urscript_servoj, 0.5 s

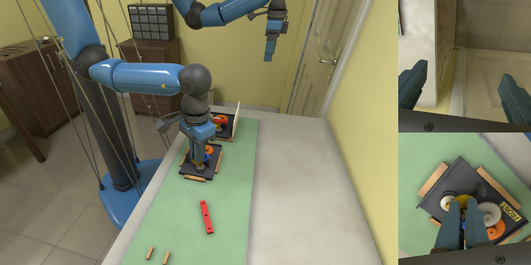R joints 6 7 91 0 -97 -64, 476 -254 904, 0 0 -100, -85 53 0, 10. L joints 1 30 85 0 -115 -1, 595 226 1061, 0 0 -100, 0 100 0, 94. Torso joints 815. Base. Camera 642 -655 1312, -30 74 -60, 93 36 -2
servoj([0.0982, 0.1144, 1.5859, 0.0009, -1.6986, -1.1122]) # right
rq_move(228) # right
servoj([0.0198, 0.5197, 1.4899, -0.0001, -2.0100, -0.0198]) # left
rq_move(0) # left
set_torso([0.815])
set_base([0.000, 0.000, 0.0000])

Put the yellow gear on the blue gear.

servoj([0.0981, 0.1118, 1.5858, 0.0008, -1.6963, -1.1121]) # right
rq_move(188) # right
set_base([0.000, 0.000, 0.0001])
